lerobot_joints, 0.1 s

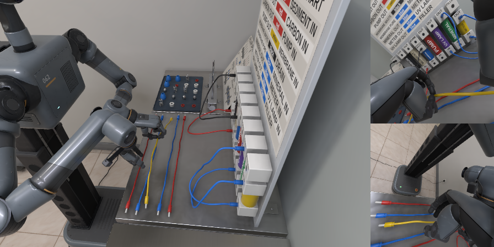R joints 17 58 -21 136 83 -93 -88, 418 -171 140, 43 3 -90, -73 61 -33, 30, tips 17 23 123, 26 70 124, 6 70 124, -15 70 121. L joints 30 24 -72 118 -20 -103 86, 462 -8 109, 30 9 -95, -93 -19 -31, 0, tips 17 -36 108, 24 -49 109, 6 -45 64, -14 -43 56. Torso joints 768. Base. Camera 664 -667 791, -10 74 -67, 99 11 -3
{"right_j1.pos": 16.7, "right_j2.pos": 57.6, "right_j3.pos": -20.5, "right_j4.pos": 136.0, "right_j5.pos": 83.4, "right_j6.pos": -93.3, "right_j7.pos": -87.9, "right_grip.pos": 31, "right_thumb_x.pos": 16.6, "right_thumb_y.pos": 23.5, "right_thumb_z.pos": 123.4, "right_index_x.pos": 25.6, "right_index_y.pos": 69.9, "right_index_z.pos": 124.4, "right_middle_x.pos": 5.6, "right_middle_y.pos": 69.7, "right_middle_z.pos": 124.2, "right_ring_x.pos": -14.6, "right_ring_y.pos": 69.7, "right_ring_z.pos": 120.8, "left_j1.pos": 30.1, "left_j2.pos": 23.9, "left_j3.pos": -72.1, "left_j4.pos": 117.6, "left_j5.pos": -20.3, "left_j6.pos": -103.4, "left_j7.pos": 86.0, "left_grip.pos": 0, "left_thumb_x.pos": 17.2, "left_thumb_y.pos": -35.9, "left_thumb_z.pos": 107.9, "left_index_x.pos": 24.1, "left_index_y.pos": -49.3, "left_index_z.pos": 109.1, "left_middle_x.pos": 5.6, "left_middle_y.pos": -45.1, "left_middle_z.pos": 63.6, "left_ring_x.pos": -13.5, "left_ring_y.pos": -42.5, "left_ring_z.pos": 56.5, "t1.pos": 768.0, "forward.pos": 0.0, "left.pos": 0.0, "turn_left.pos": 0.0}

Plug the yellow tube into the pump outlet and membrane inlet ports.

{"right_j1.pos": 16.6, "right_j2.pos": 57.0, "right_j3.pos": -22.1, "right_j4.pos": 135.7, "right_j5.pos": 81.8, "right_j6.pos": -92.5, "right_j7.pos": -88.0, "right_grip.pos": 31, "right_thumb_x.pos": 17.1, "right_thumb_y.pos": 22.7, "right_thumb_z.pos": 123.6, "right_index_x.pos": 25.5, "right_index_y.pos": 70.2, "right_index_z.pos": 124.3, "right_middle_x.pos": 5.6, "right_middle_y.pos": 70.4, "right_middle_z.pos": 124.0, "right_ring_x.pos": -15.0, "right_ring_y.pos": 70.3, "right_ring_z.pos": 120.7, "left_j1.pos": 32.8, "left_j2.pos": 22.7, "left_j3.pos": -73.7, "left_j4.pos": 118.4, "left_j5.pos": -27.4, "left_j6.pos": -108.0, "left_j7.pos": 85.9, "left_grip.pos": 0, "left_thumb_x.pos": 19.3, "left_thumb_y.pos": -49.2, "left_thumb_z.pos": 101.4, "left_index_x.pos": 23.2, "left_index_y.pos": -37.8, "left_index_z.pos": 100.5, "left_middle_x.pos": 5.6, "left_middle_y.pos": -45.2, "left_middle_z.pos": 63.6, "left_ring_x.pos": -13.4, "left_ring_y.pos": -42.3, "left_ring_z.pos": 56.6, "t1.pos": 767.9, "forward.pos": 0.0, "left.pos": 0.0, "turn_left.pos": 0.0}
